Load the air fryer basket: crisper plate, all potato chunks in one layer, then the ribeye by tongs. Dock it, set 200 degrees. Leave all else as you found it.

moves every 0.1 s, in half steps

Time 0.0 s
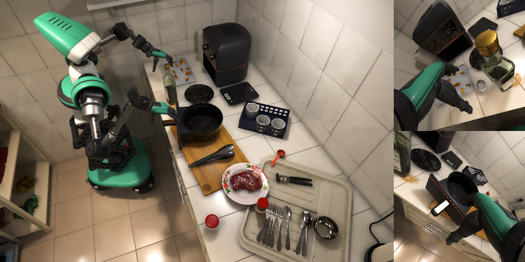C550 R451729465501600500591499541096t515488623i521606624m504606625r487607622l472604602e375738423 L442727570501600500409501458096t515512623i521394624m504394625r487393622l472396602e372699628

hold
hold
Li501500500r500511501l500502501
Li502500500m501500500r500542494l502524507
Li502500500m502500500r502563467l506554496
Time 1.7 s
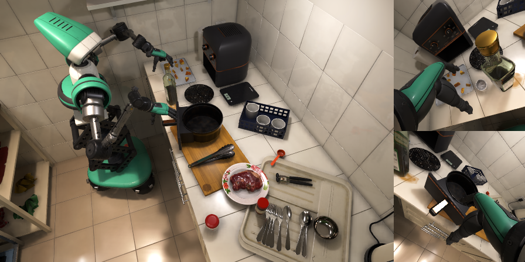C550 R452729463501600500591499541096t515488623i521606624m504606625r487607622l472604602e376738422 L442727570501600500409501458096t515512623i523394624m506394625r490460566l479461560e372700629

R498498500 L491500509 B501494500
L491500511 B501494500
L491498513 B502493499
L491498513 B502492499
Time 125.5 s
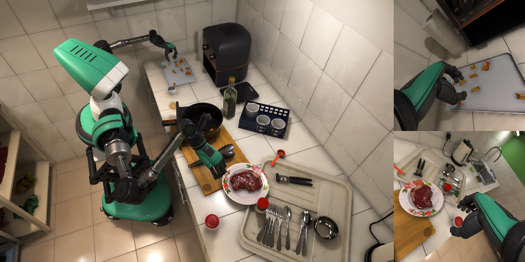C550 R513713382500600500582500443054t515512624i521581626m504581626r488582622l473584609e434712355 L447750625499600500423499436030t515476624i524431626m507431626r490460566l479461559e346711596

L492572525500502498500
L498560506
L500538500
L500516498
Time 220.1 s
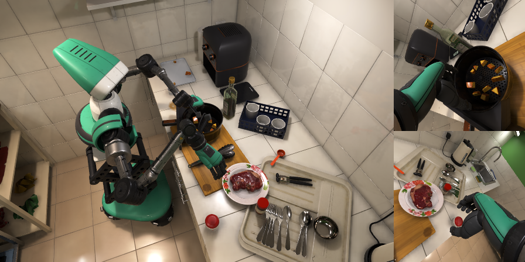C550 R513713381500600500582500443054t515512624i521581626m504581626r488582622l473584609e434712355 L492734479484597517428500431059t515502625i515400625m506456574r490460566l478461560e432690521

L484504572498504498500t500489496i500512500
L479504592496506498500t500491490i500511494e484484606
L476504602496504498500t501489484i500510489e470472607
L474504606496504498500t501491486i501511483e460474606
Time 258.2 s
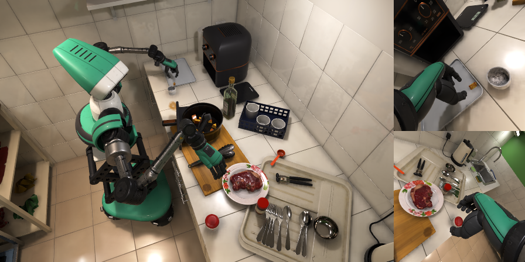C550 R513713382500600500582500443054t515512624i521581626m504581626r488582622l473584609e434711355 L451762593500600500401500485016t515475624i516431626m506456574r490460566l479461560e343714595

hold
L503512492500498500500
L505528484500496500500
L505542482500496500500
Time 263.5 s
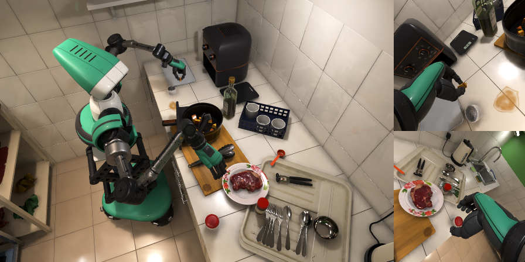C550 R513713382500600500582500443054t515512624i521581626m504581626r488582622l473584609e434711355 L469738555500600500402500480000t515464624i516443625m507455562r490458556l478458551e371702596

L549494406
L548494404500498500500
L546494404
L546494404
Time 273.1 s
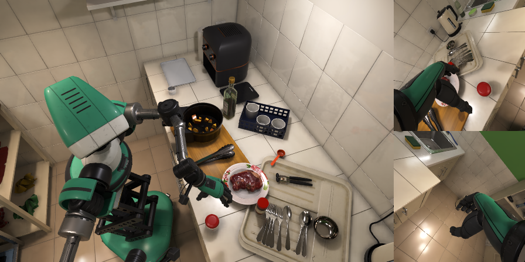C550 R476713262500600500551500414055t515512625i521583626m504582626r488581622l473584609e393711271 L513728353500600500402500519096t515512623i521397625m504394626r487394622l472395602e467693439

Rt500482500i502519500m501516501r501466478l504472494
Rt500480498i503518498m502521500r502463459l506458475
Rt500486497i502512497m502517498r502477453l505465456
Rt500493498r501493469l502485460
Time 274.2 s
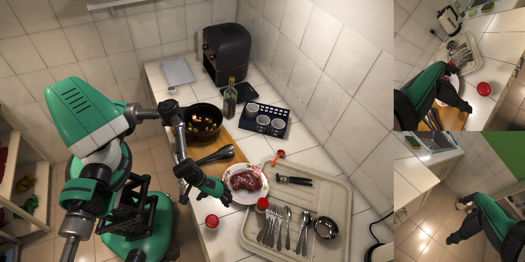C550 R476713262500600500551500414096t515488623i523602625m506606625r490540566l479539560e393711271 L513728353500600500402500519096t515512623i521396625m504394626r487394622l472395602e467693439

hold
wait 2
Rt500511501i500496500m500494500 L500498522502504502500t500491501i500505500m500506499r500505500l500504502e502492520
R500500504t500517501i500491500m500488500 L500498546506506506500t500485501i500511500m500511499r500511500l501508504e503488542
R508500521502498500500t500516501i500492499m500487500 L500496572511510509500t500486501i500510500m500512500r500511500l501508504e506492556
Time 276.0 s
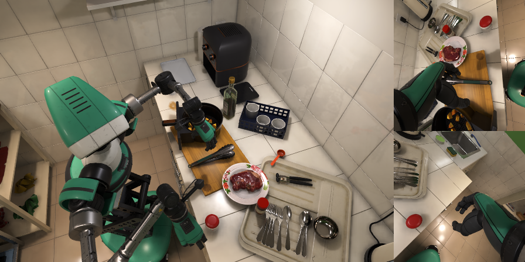C550 R496717321502599516557512419030t516526624i523570625m506570624r490540565l479539559e423701278 L499727426479595523425469559070t515496625i521411626m504411625r487410622l473410609e456700498

R518512605l500500501e557464538 L452504600489530511500
R515512607504502502500e550450542 L448504600487530507500
R511514607504502502500e546442550 L446504597482532505500
R508514606502504502500e543438557 L443506591480532504500
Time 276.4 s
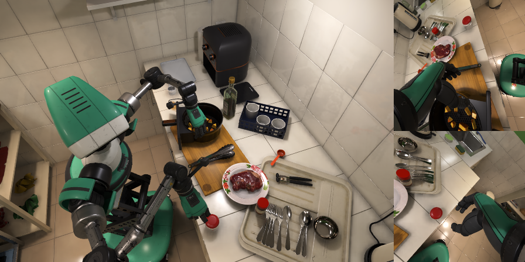C550 R499720344501598518556515418036t515521625i523572625m506573626r490540566l479539560e434691288 L488728446480597517442474577070t515496625i521411626m504411625r487410622l473409609e439706516

R506518606500506502500e547446566 L443508585480530500500
R504518606500506502500e546450573 L446506575478530496500
R502522604498506500500e546460579 L447506566475528494500
R500522604498506500500e543462587 L449506562475526492500
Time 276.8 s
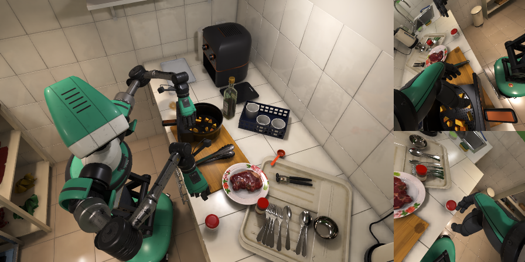C550 R500725367501599517552514416036t515521625i523572625m506573626r490540566l479539560e444680303 L476730461487599505459490591070t515496625i521411626m504411625r487410622l473409609e416710526

R496524607498508500500e540466593 L448508558475526490500
R494524605496510498500e538476599 L450506552475526486500
R492526605496510496500e534486602 L452506550475524484500
R490530605494510496500e523482611 L456506546475522484500
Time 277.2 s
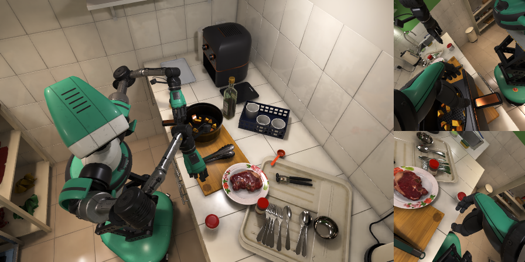C550 R499730389503599514546511412036t515521625i523572625m506573626r490540566l479539560e452675324 L466732472498599489477510597070t515496625i521411626m504411625r487410622l473409609e393712528

R488530603494510494500e515484615 L457506542474520482500e421518490
R486532603493512493500 L459504537474518480500
R484536602493512493500e525536608 L461504533476518478500
R484542596491512493500e530566600 L460506531476516478500
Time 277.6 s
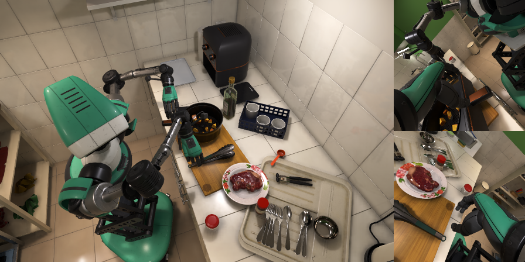C550 R496738411508599507538504408036t515521625i523572625m506573626r490540566l479539560e456676349 L458733479511595471493530595070t515496625i521411626m504411625r487410622l473409609e378716525

R487552585493512493500e529584588 L462510531476516478500
R491566557e525580558 L470530526480514481500
R494574529500502498500 L478550520485510485500
R499564508500500498500e517558509 L487554509491506493500e481508489
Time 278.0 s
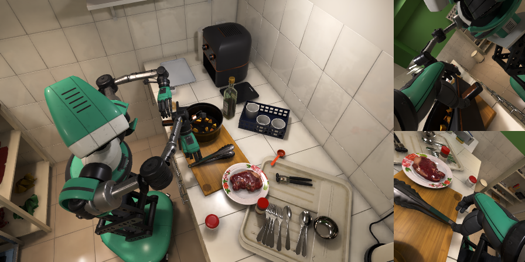C550 R494752422511599504534500406036t515521625i523572625m506573626r490540566l479539560e461691362 L452740483520588457506543590070t515496625i521411626m504411625r487410622l473409609e368721521

R500546500e514548499 L494544500
R500526498e508526495 L500526498
Re500500500
hold
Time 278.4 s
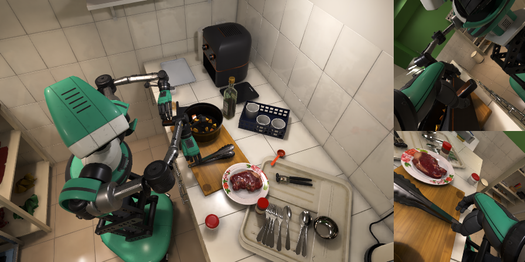C550 R494756421512599504534500406036t515521625i523572625m506573626r490540566l479539560e463697363 L452745483520588457507543590070t515496625i521411626m504411625r487410622l473409609e366720520

hold
hold
hold
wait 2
R500498498
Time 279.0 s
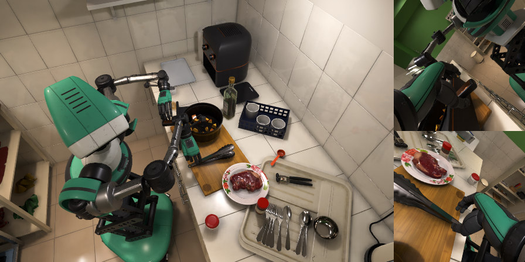C550 R494756421512599504534500406036t515521625i523572625m506573626r490540566l479539560e463697363 L452745483520588457507543590070t515496625i521411626m504411625r487410622l473409609e366720520

hold
hold
hold
R500520500500502500500e504520504
R502540502e508542499
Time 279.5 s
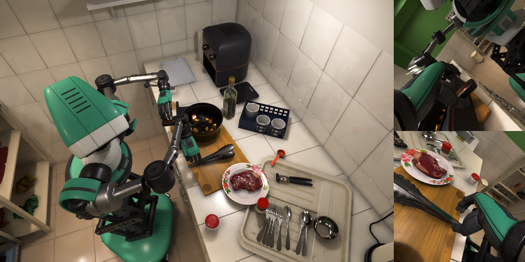C550 R494758421512599504533500406036t515521625i523572625m506573626r490540566l479539560e463699362 L452745483520588457507543590070t515496625i521411626m504411625r487410622l473409609e366720520

R502550502500502500500e510558499
R502550502e506552502
R502544500e502536502
R500530500e500520502 Le500504498
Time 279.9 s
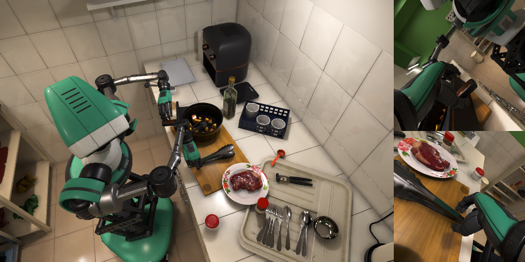C550 R495768422512599504532500405036t515521625i523572625m506573626r490540566l479539560e464709363 L452745483520588457507543590070t515496625i521411626m504411625r487410622l473409609e366720520

R498518498 L498500500
hold
R500500500
hold
Rm501500500
R500502500
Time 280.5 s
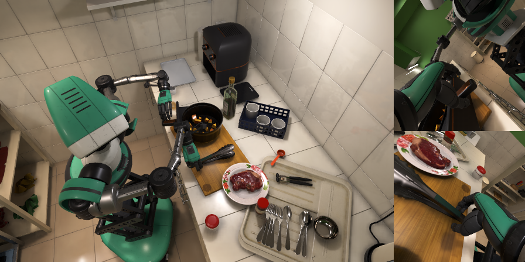C550 R495770422512599504532500405036t515521625i523572625m506572625r490540566l479539560e464710363 L452745483520588457507543590070t515496625i521411626m504411625r487410622l473409609e366721520

R500504500e502514498
R500504500
hold
hold
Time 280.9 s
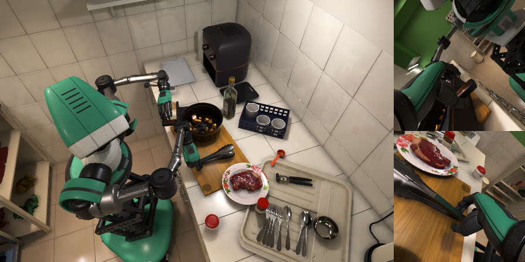C550 R495770422512599504532500405036t515521625i523572625m507572625r490540566l479539560e465712363 L452745483520588457507543590070t515496625i521411626m504411625r487410622l473409609e366721520

Rt499500499m499501501
Rt500504499i500498500m499498501
R500496500t500506500i500496500m500496501
R500488500t500504500i500496500
R500488500t500504500i500496500m500495500
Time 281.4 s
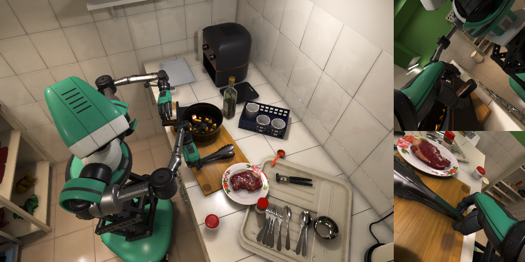C550 R495769422512599504532500405027t515526624i523568625m507568626r490540566l479539560e465711363 L452745483520588457506543590070t515496625i521411626m504411625r487410622l473409609e366721520

Rt500504500i500496500m500494500
Ri500496500m500494500
Rt500504500i500496500m500494500
Rt500504500i500496500m500494500
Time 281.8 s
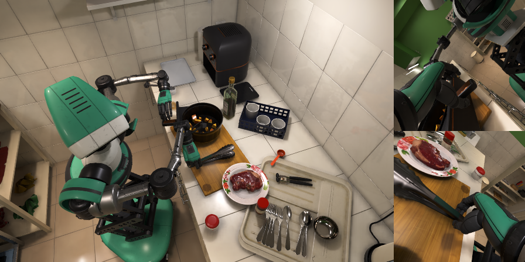C550 R495768422512599504532500405017t515530624i523563625m507562626r490540566l479539560e465711362 L452745483520588457507543590070t515496625i521411626m504411625r487410622l473409609e366721520

Rt500499500i500495500m500499499
Ri500495500
Ri500495500
Rt500502500i501500500m500499500
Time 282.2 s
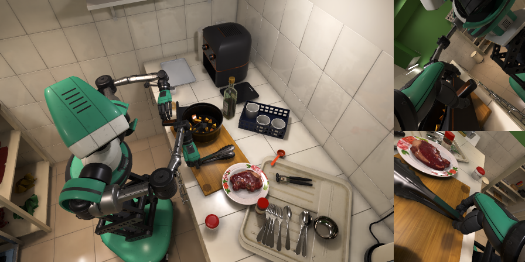C550 R495769422512599504532500405017t515528625i523558626m507561625r490540566l479539560e465711362 L452745483520588457507543590070t515496625i521411626m504411625r487410622l473409609e366721520

Rt500513497i500497498m499495498r500500499l500500499
Rt501522493i499492496m499491496r500500497l501500497
Rt502526490i497488495m499488494
Rt502523491r500500497l501501497
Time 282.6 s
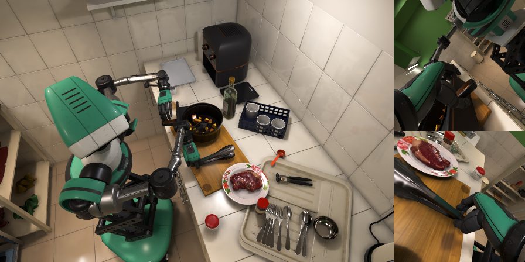C550 R495769422512599504532500405011t515533624i523558625m506560624r490540563l479539557e465711362 L452745483520588457506543590070t515496625i521411626m504411625r487410622l473409609e366721520

R500496500i498488496r500500497
R500480500r500500497l500500498
R500460500r500500497l500500498e498474500
R500438500e496454500
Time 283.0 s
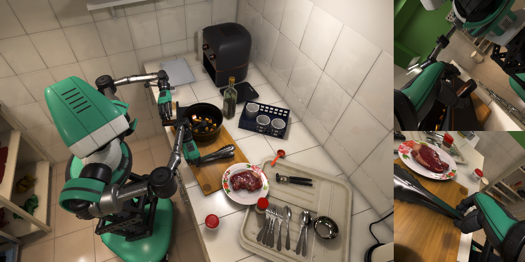C550 R495763422512599504532500405011t515533624i524558625m506559624r490540560l479540554e465709362 L452745483520588457507543590070t515496625i521411626m504411625r487410622l473409609e366721520

R500422500t503522492r500501497l500501498e492438501
R500412500e486428503
R500408500e480422504 Le498492500
R500408500i497487495m499489496r500501498l500501498e476426504
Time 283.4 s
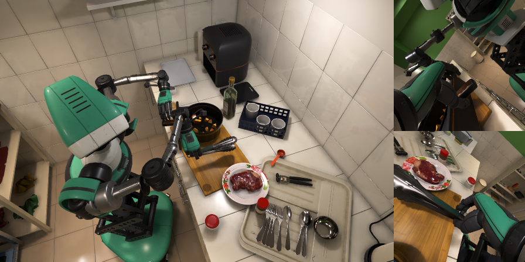C550 R495745422512599504532500405011t515533624i524558625m506559624r490541558l478541553e462694363 L452745483520588457507543590070t515496625i521411626m504411625r487410622l473409609e366720520

R500416500e476438504
R502428500e478450504
R500448500r500502499e482462503
R498474498e488476503
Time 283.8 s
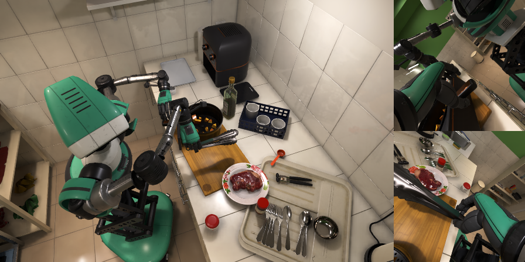C550 R495731422511599504532500405011t515533624i524558625m505559624r490542556l478542551e457683364 L452745483520588457507543590070t515496625i521411626m504411625r487410622l473409609e366721520

R500490500e494490500
hold
hold
hold
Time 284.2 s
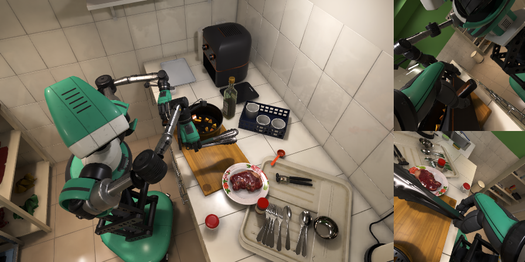C550 R495731422511599504532500405011t515533624i524558625m505559624r490543556l478542551e457682364 L452745483520588457507543590070t515496625i521411626m504411625r487410622l473409609e366721520

hold
R507498485500494502500
R518496470502486506500
R527494456503480508500
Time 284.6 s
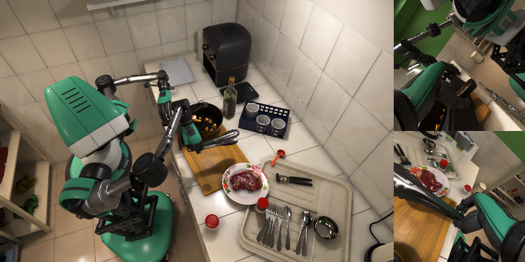C550 R497731418508600505539502408011t515533624i524558625m505559624r490543556l478542551e457682360 L452745483520588457507543590070t515496625i521411626m504411625r487410622l473409609e366721520

R534494445505474510500
R539492437503468512500e498480428
R541492433503466512500e492476426
R540492429501466510500e494488424
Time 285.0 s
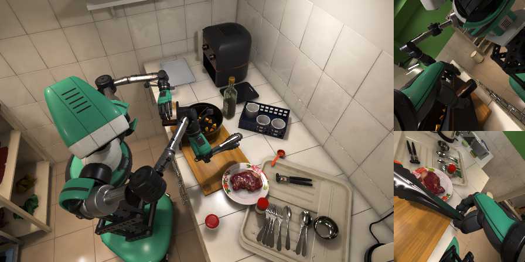C550 R505730405498600508558507419011t515533624i524558625m505559624r490543556l478542551e458679345 L452745483520588457507543590070t515496625i521411626m504411625r487410622l473409609e366721520

R540494425501466510500e496500424 L500504498
R542494420499466508500 L501520490
R543494416498464506500 L503540482500502500500
R541496412496464504500 L506554473
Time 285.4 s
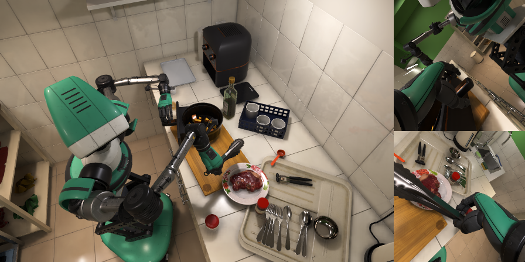C550 R514729387490599505577511437011t516533624i524558625m505559624r490543556l478542551e457680329 L452751481519588457507543590070t515496625i521411626m504411625r487410622l473409609e366720520

R541496408492466505500 L510560471
R539496407490466503500e477504436 L510558471
R539498405488466501500e477512436 L510556473
R534498403486468499500e481522439 L510550475
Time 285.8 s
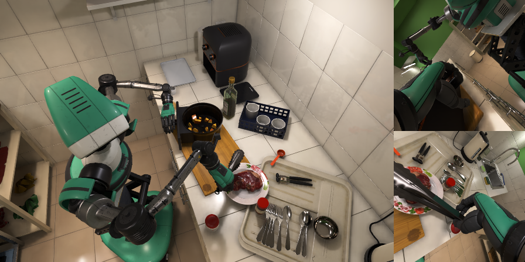C550 R522728367488599494590508457011t516533624i524558625m505559624r490543556l478542551e453682315 L455763475519588457507543590070t515496625i521411626m504411625r487410622l473409609e369720522

R532498401484470499500t502522491i497486494e477518444 L508540479
R530498401482470499500e474514448 L505522488
R526498402480472500500e474512454
R523502410480476500500e475510460
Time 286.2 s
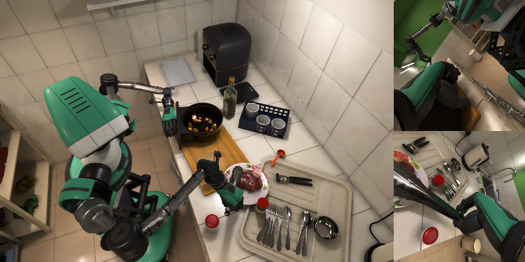C550 R528728345491597477597504476011t515532623i523558625m505558624r490543556l478542551e448686304 L456767472520588458507542591069t514495624i521411626m504411625r487410622l473409609e371720523

R522500420482478499500e477506468 Lt502501500
R517500438486484499500
R512500455490488499500 Lt502502500
R506500477 Lt502502500
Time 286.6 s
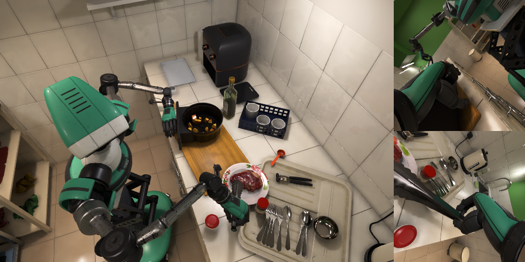C550 R532728333494594467599502487011t515532623i523558625m505558624r490543556l478542551e444687299 L456767472520589458507542591069t514495624i521411626m504411625r487410622l473409609e371720523

R502498494498498500500
Rt501522492m501490496 Lt503502500
hold
hold
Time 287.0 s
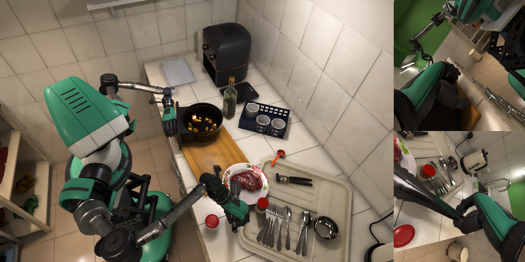C550 R532728332494594467599502487011t515532623i523557625m507559625r490543556l478542551e444687298 L456767473520589458507542591069t514495624i521411626m504411625r487410622l473409609e371720523

Lt503503500
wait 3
Lt504503500
hold
hold
Li500510500m500510500r500510500l497497499
Li501511501m500509502r499512500l496507502
Li502513500m499513499r498514499l498513503
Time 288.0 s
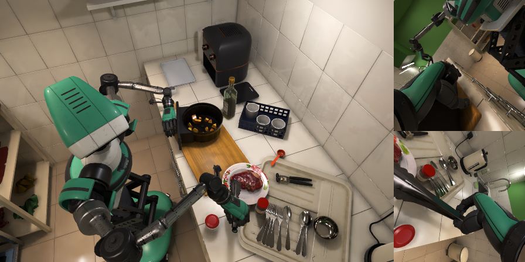C550 R532728332494594467599502487011t515532624i523557625m507559625r490543556l478542551e444687298 L456767472520588458507542591062t515495624i521419626m504418626r487419622l470411609e371720523

Li502514499m500514497r499514498l498513503
Li501514498m501514497r500513497l500513502
Li500514497m501513496r501513496l501513501
Li499513496m501513495r502512495l503512500
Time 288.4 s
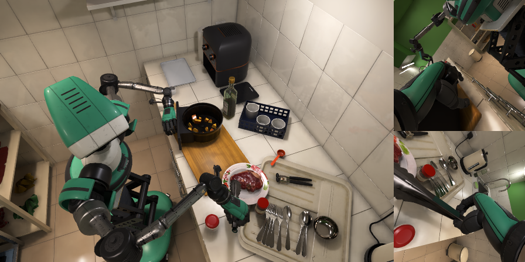C550 R532728332494594467599502487011t515532624i523557625m507559625r490543556l478542551e444687298 L456767472520588458507542591045t515495624i523436624m504435623r486436619l470432613e371720523

Rt503522492i498487495 Li499513495m501512494r502512495l504512499
Li499513494m500512493r502511494l504512498
Li498512494m500511493r501511493l504512498
Li498511493m500510492r501510493l504511497
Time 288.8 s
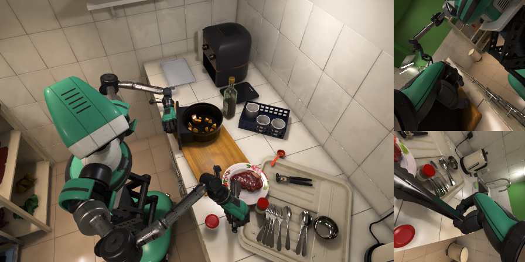C550 R532728332494594467599502487011t515532624i524557625m507559625r490543556l478542551e444687298 L456767472520589458508541591029t515496624i521453617m505451614r488451611l475447611e371720523

Li498511493m500510492r501510492l504511496
Li499510492m500509491r501509492l505511496
Li499508493m500508491r501508491l505510495
Li499505494m501508490r501508491
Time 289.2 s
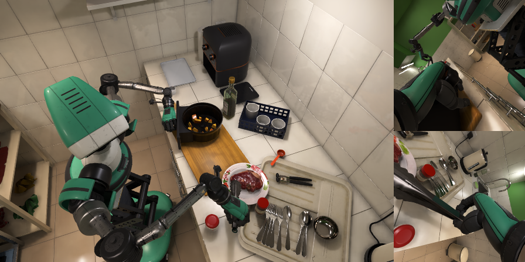C550 R532728332494594467599502487011t515532624i524557625m507559625r490543556l478542551e444687298 L456767472520589458508541591016t515496624i519466607m505463603r490463600l479459607e371720523

Lt504503500i500503495m500507490r501507491l501502499
Li500501496m500506490r501506490l500498501
Lt504504500i500501496m500506489r501506490
Li500501496m500503491r501505490l501500500
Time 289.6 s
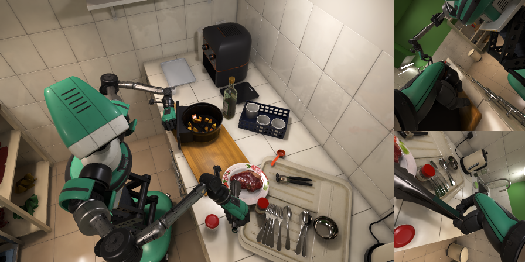C550 R532728332494594467599502487011t515532624i524557625m507559625r490543556l478542551e444687298 L456767472520589458508541591010t515496624i519469601m505471589r491471588l479460607e371720523

Lt504505500i500501496m500501493r501504490l501501499
Li500501496m500499495r500502492
Li500501496m500499496r500502492
L500502502498500496500i500501496m500499496r500503490
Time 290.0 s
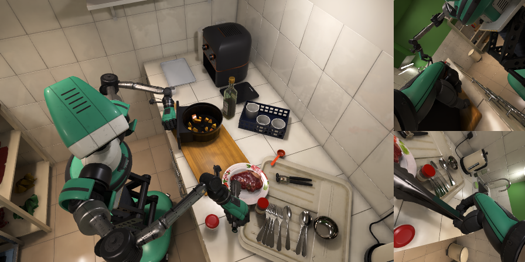C550 R532728332494594467599502487011t515532624i524557625m507559625r490543556l478542551e444687298 L456767472519589458508541591010t514496624i519470596m505472581r491474580l479460606e372720523

L500496500499502490500i500500496m500499496r501503490
L500492500501502488500t504505500i500500496m500498496l501501499
R500498500 L502488500501502486500t502505500i500500496m501498496l502503498
L502482498503502484500t500503500i500500496m501498496
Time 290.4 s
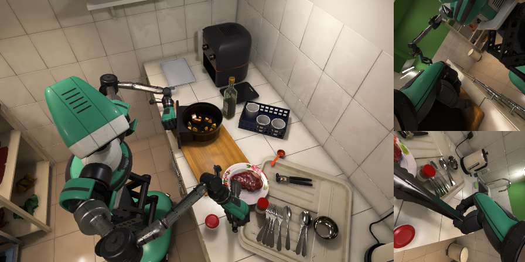C550 R532728333494594467599502487011t515532624i524557625m507559625r490543556l478542551e444687298 L456766472525587458514540591015t518500624i519471590m505470577r492475578l480462605e370720522

L504474494503502484500
L505468488503502488500
L509468485i500499496
L507476489
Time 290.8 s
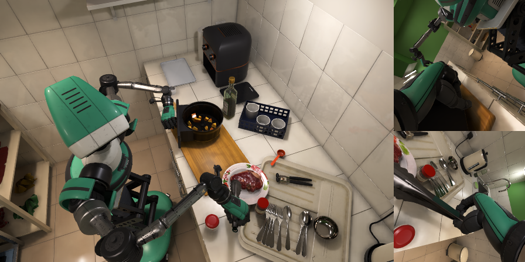C550 R532728333494594467599502487011t515532624i524557625m507559625r490543556l478542551e444687298 L458761470529586458517538591016t518501624i519470587m506469576r493476579l481463604e371721522

L502482498i500499496
Li500499496
L496492500503500490500i500499496
Rt504522493m498489495 L496494500i500499496
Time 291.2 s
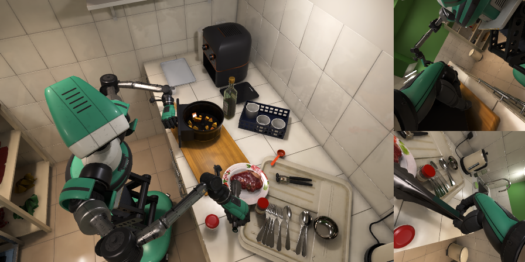C550 R532728333494594467599502487011t515532624i524557625m507559625r490543556l478542551e444687298 L458760470529586458517538591018t518502624i519469581m506469577r493476579l481463604e371721522

hold
L500494500503500492500
L500494500505500490500
Rt502523491 L503494492
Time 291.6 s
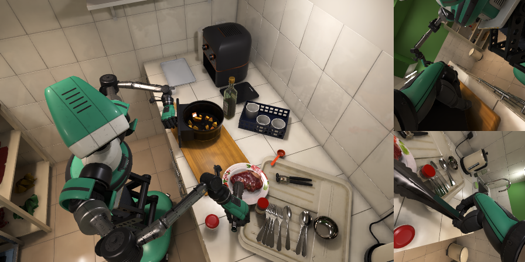C550 R532728333494594467599502487011t517532624i524557625m506558624r490543556l478542551e444687298 L459760470530586459518537591017t518501624i519468579m506469577r493476579l481463604e370721522

L512492479503504492500
L525494462503506492500
L536494449503508490500
L542494443503508490500
